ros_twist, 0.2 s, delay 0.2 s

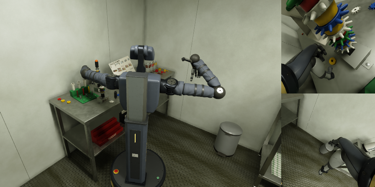R 330 -430 1085, 0 0 -100, 87 -50 0, 96, tips 15 -12 123, 21 106 124, 4 106 125, -13 107 122, -28 104 102. L 554 573 842, 0 0 -100, -65 76 0, 31, tips 16 -16 107, 16 -79 107, 6 -44 74, -10 -41 66, -21 -39 59. Base. Camera -1067 -161 1613, 88 13 -46, 15 -99 2

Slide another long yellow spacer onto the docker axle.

right_twist: {linear: {x: 0.000, y: 0.000, z: 0.000}, angular: {x: 0.00, y: 0.00, z: 0.00}}
right_gripper: {position: 0.096}
right_thumb: {thumb_x: 0.000, thumb_y: 0.000, thumb_z: 0.000}
right_index: {index_x: 0.000, index_y: 0.000, index_z: 0.000}
right_middle: {middle_x: 0.000, middle_y: 0.000, middle_z: 0.000}
right_ring: {ring_x: 0.000, ring_y: 0.000, ring_z: 0.000}
right_little: {little_x: 0.000, little_y: 0.000, little_z: 0.000}
left_twist: {linear: {x: 0.010, y: -0.012, z: -0.060}, angular: {x: 0.00, y: 0.00, z: 0.00}}
left_gripper: {position: 0.026}
left_thumb: {thumb_x: -0.002, thumb_y: -0.013, thumb_z: -0.003}
left_index: {index_x: 0.000, index_y: 0.018, index_z: 0.000}
left_middle: {middle_x: 0.000, middle_y: 0.000, middle_z: 0.000}
left_ring: {ring_x: 0.000, ring_y: 0.000, ring_z: 0.000}
left_little: {little_x: 0.000, little_y: 0.000, little_z: 0.000}
cmd_vel: {linear: {x: 0.000, y: 0.000}, angular: {z: 0.00}}
